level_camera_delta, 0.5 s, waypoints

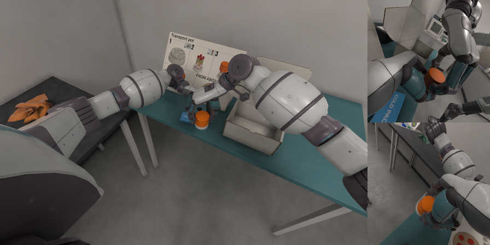R 77 542 480, 0 100 -1, -100 0 9, 49, tips 21 22 153, 34 91 155, 9 91 154. L 78 578 489, 4 48 -88, -100 -1 -5, 32, tips 21 -21 153, 22 -93 155, 9 -54 91. Base. Head 29 50. Camera 673, 0 77 64, 100 0 0

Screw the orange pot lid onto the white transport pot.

R500499500500515500485t504535491i497480495m500484495 L498500499500489500484t503465491i505534491m500500492 B500500500
